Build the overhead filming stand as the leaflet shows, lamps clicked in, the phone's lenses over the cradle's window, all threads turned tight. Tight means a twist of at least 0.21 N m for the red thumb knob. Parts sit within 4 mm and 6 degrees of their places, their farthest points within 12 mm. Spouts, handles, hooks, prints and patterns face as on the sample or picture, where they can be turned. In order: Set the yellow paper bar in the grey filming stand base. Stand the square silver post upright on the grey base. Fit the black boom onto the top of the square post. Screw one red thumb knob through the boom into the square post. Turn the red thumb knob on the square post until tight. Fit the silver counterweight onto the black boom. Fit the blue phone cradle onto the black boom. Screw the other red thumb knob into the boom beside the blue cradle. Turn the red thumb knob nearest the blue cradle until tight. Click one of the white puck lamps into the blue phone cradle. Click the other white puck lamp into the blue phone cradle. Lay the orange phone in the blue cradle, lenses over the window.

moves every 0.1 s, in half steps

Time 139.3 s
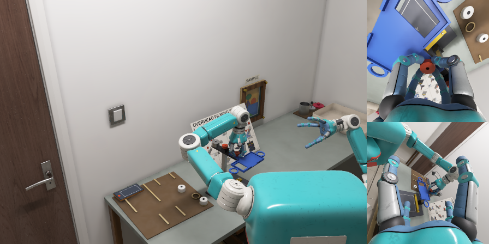C528 R634711617405507471470498595126t500427623i572500623m500572623r428500623e709765595 L559752641499600502427501432025t500519622i519500622m500480622r481500622e503716599

L501494497502470499500t500503500i502500500m500497500r497500500
L501496497502444499500t500504500i503500500m500497500r497500500
L499496498501420497500t500506500i506500500m500495500r494500500
L500496500503402497500t500505501i505500501m500495501r495500501e498486496
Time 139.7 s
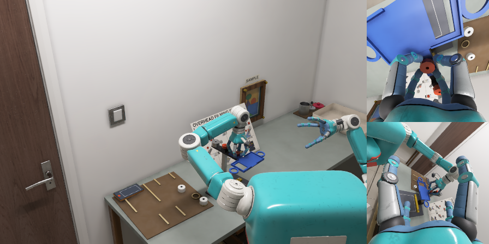C528 R634711617405507471470498595126t500427623i572500623m500572623r428500623e709765595 L559752641500600502467502406034t500524622i523500622m500476622r477500622e502716599

L499498498504394498500t500504501i504500501r496500501
L501496497501392497500t500502501i503500501r497500501
L501496497503390497500
L499496498503390497500m500499500
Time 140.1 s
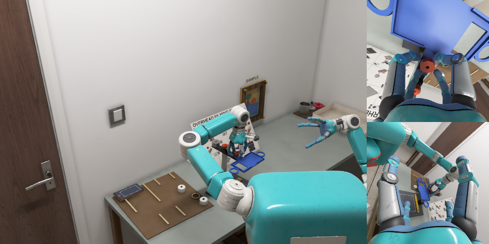C528 R634711617405507471470498595126t500427623i572500623m500572623r428500623e709765596 L560752641499600503547503412040t500527623i527500623m500474623r473500623e502713598

L499496498501392497500
L499498498501392497500
L501498497504392498500
L501498497504392498500
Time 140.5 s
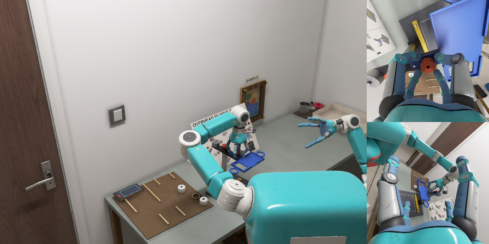C528 R634711617405507471470498595126t500427623i572500623m500572623r428500623e709765596 L560751641499600503597502474040t500527623i527500623m500473623r473500623e502712598

L499496498503392497500
L499496498501392497500e498484495
L499498498501392497500
L501498497503392497500
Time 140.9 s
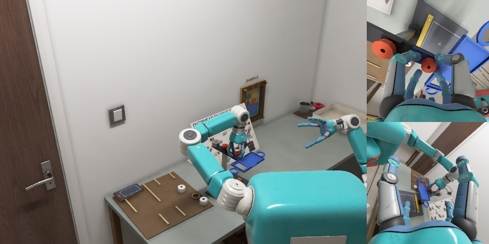C528 R634711617405507471470498596126t500427623i572500623m500572623r428500623e709765595 L560752641500600502585499553040t500527623i527500623m500473623r473500623e502709597

L501498497504392498500
L499496498502392499500
L502496499501390497500
L500496500503392497500
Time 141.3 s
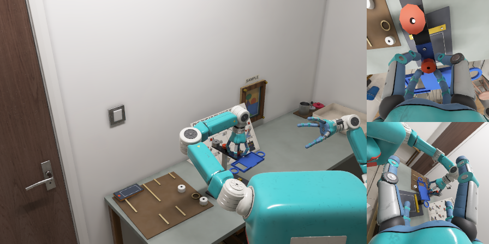C528 R634711617405507471470498595126t500427623i572500623m500572623r428500623e709765595 L560751641499600502518498598040t500527623i527500623m500473623r473500623e502708597

L499498498503392497500
L500498496501392497500
L501496497502392499500
L499496498504392498500e500486496
